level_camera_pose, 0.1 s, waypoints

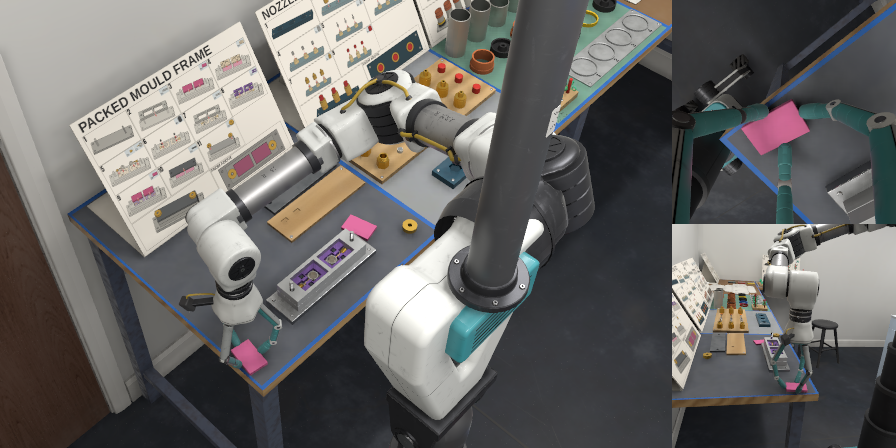R -158 1367 814, 0 100 -1, 37 1 93, 40, tips 0 -25 199, 21 12 199, -25 16 199. Base. Camera 2182, 0 78 63, 100 -1 0
R460842454500600499537501593040t500500500i500500500m500500500 B500500500

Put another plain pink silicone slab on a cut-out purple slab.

R465827461498600504566498575025t500505499i496499499m508492498
